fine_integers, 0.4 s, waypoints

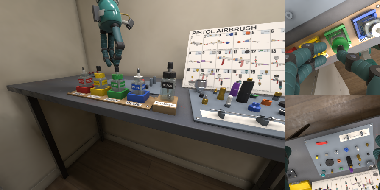R 350 -121 260, 0 0 -100, 0 100 0, 126, tips 0 -75 146, 12 74 147, -12 74 147. L 383 308 118, -1 -3 -100, -28 -96 3, 15, tips 0 15 143, 12 -17 147, -12 -17 146. Base. Head 34 20. Camera 167 51 122, 78 53 -34, 56 -83 0
34966,-12106,25957,1,31401,37,12610,0,-7488,14559,1152,7362,14674,-1152,7362,14674,38261,30827,11809,30815,-4419,-19,1482,0,1499,14344,1151,-1710,14682,-1151,-1677,14647,0,0,0,5993,3530

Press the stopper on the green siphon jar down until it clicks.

35227,-11889,25954,1,31419,5,12610,0,-7487,14560,1152,7360,14675,-1151,7360,14675,38337,31258,10856,31118,-4386,-151,2387,0,2495,14996,1151,-1697,14686,-1152,-1675,14639,8,15,2,5988,3530
